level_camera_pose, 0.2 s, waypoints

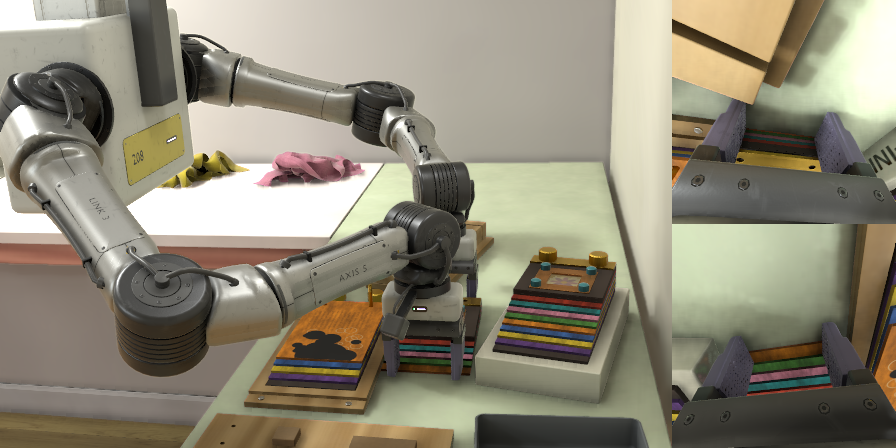R 81 507 979, 0 100 -2, -97 0 24, 70. L 131 508 1187, 0 100 -1, 97 0 -23, 71. Base. Camera 524, -2 30 95, 100 6 0
R520627495500600498403500524070 L533627547500600499597500477071 B500500500

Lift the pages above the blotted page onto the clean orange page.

R520627496500600500403500524070 L531627546499600497597500477071
